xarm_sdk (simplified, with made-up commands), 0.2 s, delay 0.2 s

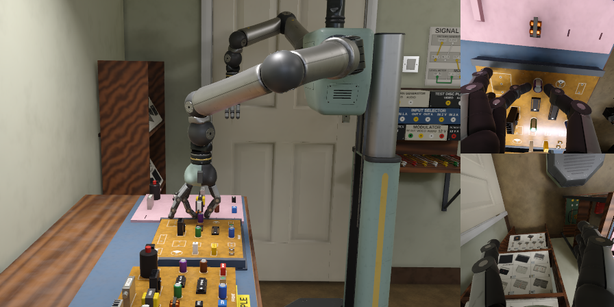R 390 -395 1023, 0 0 -100, 0 100 0, 126, tips 0 -75 145, 23 74 147, 0 74 147, -23 74 147. L 485 334 814, 1 0 -100, -100 -1 -1, 19, tips 0 20 145, 23 -79 144, 0 -17 146, -23 -81 144. Base. Camera 410 1599 1237, -1 -98 -19, -100 0 1
right.set_servo_cartesian([390.3, -395.0, 1022.9, 179.9, -0.1, 180.0])
right.set_gripper_position(850)
right.move_thumb(0.0, -75.3, 145.1)
right.move_index(23.0, 73.6, 146.7)
right.move_middle(0.0, 73.6, 146.7)
right.move_ring(-23.0, 73.6, 146.7)
left.set_servo_cartesian([485.2, 334.0, 814.1, -179.3, 0.1, -89.2])
left.set_gripper_position(129)
left.move_thumb(0.0, 19.6, 144.7)
left.move_index(23.0, -78.8, 144.5)
left.move_middle(0.0, -17.2, 146.2)
left.move_ring(-23.0, -80.9, 143.8)
base.move(0.0, 0.0, 0.0)

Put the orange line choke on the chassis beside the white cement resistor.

right.set_servo_cartesian([390.2, -394.9, 1023.0, 179.9, -0.1, 180.0])
left.set_servo_cartesian([488.7, 306.2, 843.1, -179.5, 0.0, -89.4])
left.set_gripper_position(189)
left.move_thumb(0.0, 23.9, 144.7)
left.move_index(23.0, -100.4, 130.7)
left.move_middle(0.0, -22.5, 146.1)
left.move_ring(-23.0, -101.4, 130.2)
